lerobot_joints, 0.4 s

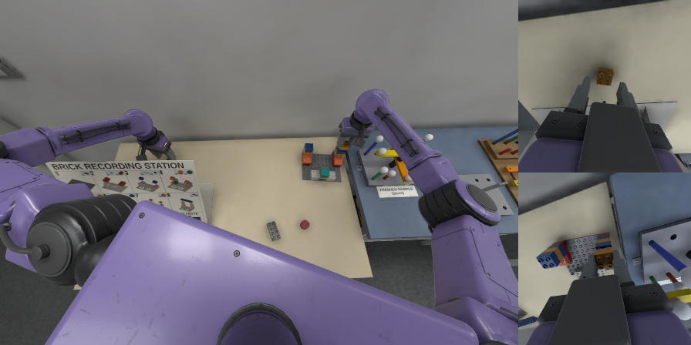R joints 68 17 104 52 -81 -99 48, 627 -140 116, 0 0 -100, 28 -96 0, 30. L joints 119 92 26 99 -80 -66 33, 362 519 58, 0 0 -100, 10 -100 0, 50. Torso joints 823. Base. Head 20 64. Camera 108 21 757, 41 15 -90, 34 -94 0
{"right_j1.pos": 68.0, "right_j2.pos": 16.8, "right_j3.pos": 103.9, "right_j4.pos": 52.1, "right_j5.pos": -80.6, "right_j6.pos": -99.0, "right_j7.pos": 48.0, "right_grip.pos": 32, "left_j1.pos": 119.1, "left_j2.pos": 92.1, "left_j3.pos": 26.4, "left_j4.pos": 99.0, "left_j5.pos": -79.6, "left_j6.pos": -65.7, "left_j7.pos": 33.3, "left_grip.pos": 53, "t1.pos": 823.0, "forward.pos": 0.0, "left.pos": 0.0, "turn_left.pos": 0.0, "pan.pos": 20.1, "tilt.pos": 64.3}

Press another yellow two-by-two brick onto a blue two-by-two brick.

{"right_j1.pos": 67.2, "right_j2.pos": 15.9, "right_j3.pos": 103.2, "right_j4.pos": 50.2, "right_j5.pos": -81.6, "right_j6.pos": -96.9, "right_j7.pos": 46.4, "right_grip.pos": 0, "left_j1.pos": 119.1, "left_j2.pos": 92.1, "left_j3.pos": 26.4, "left_j4.pos": 99.0, "left_j5.pos": -79.6, "left_j6.pos": -65.7, "left_j7.pos": 33.3, "left_grip.pos": 53, "t1.pos": 823.0, "forward.pos": 0.1, "left.pos": 0.0, "turn_left.pos": 0.0, "pan.pos": 20.0, "tilt.pos": 64.3}
